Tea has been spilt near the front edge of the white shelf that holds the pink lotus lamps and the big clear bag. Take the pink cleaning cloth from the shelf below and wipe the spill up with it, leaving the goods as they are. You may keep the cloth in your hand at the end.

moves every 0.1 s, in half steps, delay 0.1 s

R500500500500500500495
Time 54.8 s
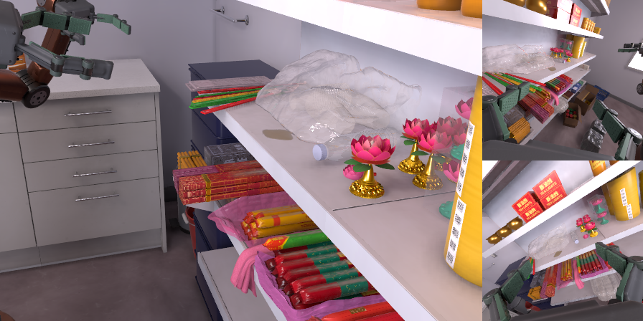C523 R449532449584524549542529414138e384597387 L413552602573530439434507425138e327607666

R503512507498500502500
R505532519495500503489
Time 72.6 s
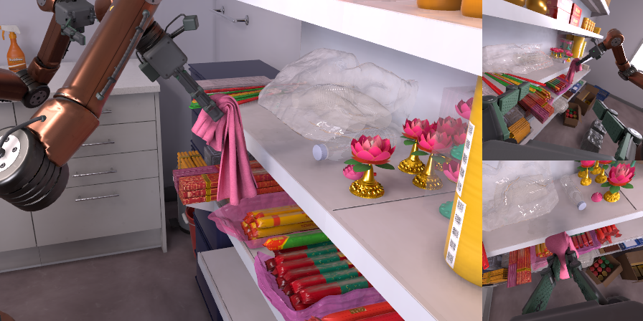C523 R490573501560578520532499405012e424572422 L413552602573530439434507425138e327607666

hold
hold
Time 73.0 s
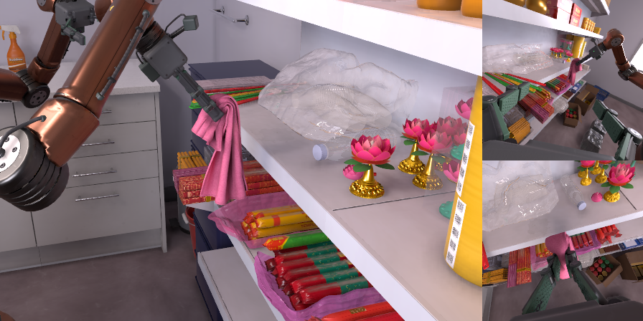C523 R490573501560578520532499405012e424572422 L413552602573530439434507425138e327607666

hold
hold
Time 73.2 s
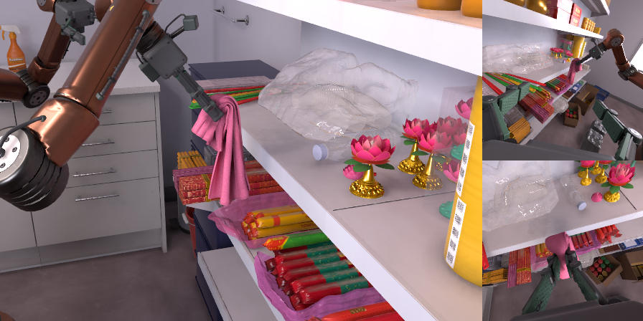C523 R490573501560578520532499405012e424572422 L413552602573530439434507425138e327607666

hold
hold
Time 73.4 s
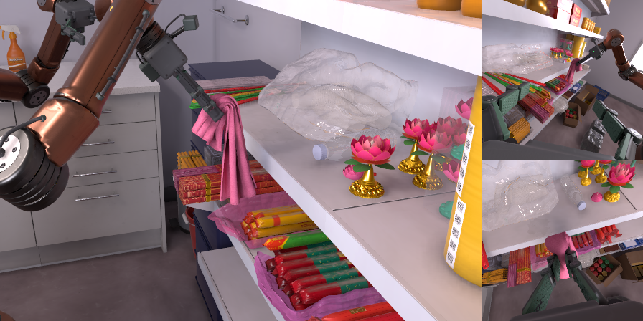C523 R490573501560578520532499405012e424572422 L413552602573530439434507425138e327607666

hold
hold
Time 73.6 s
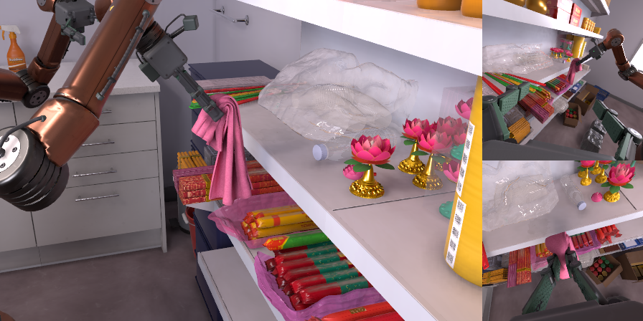C523 R490573501560578520532499405012e424572422 L413552602573530439434507425138e327607666

hold
hold
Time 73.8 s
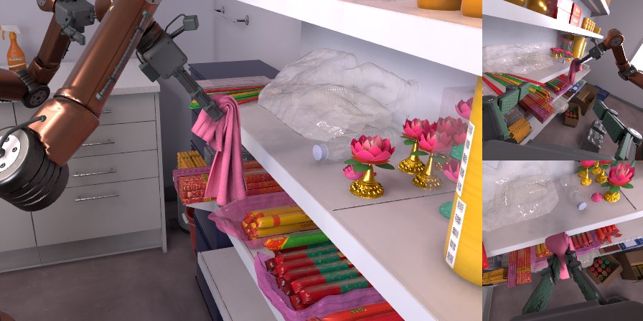C523 R490573501560578520532499405012e424572422 L413552602573530439434507425138e327607666

hold
hold
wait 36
done
